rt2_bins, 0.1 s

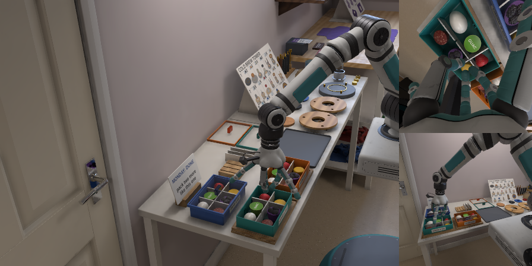R 411 448 117, 0 12 -99, -2 -99 -12, 13, tips 0 -15 146, 112 -37 129, 9 12 146, -9 12 146, -113 -37 129. Base. Camera -2 1631 988, 43 -77 -47, -89 -46 -6

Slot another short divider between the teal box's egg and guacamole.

0 132 123 128 128 128 128 233 128 128 128 128 128 128 128 128 128 128 128 128 128 128 128 128 128 128
